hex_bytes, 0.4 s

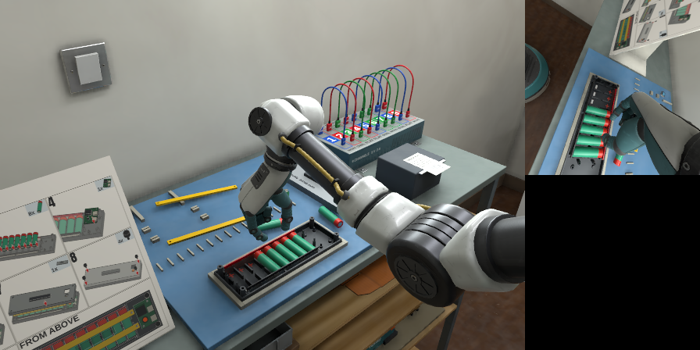R 15 513 659, 26 95 15, -90 30 -32, 16, tips 15 26 124, 15 70 126, 6 44 74, -10 40 66, -21 39 59. Base. Camera 595, -1 51 86, 100 1 0

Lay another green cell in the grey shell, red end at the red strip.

6A679F7F5734926DDCD76800800800800800800800800800800800800800800800800800800
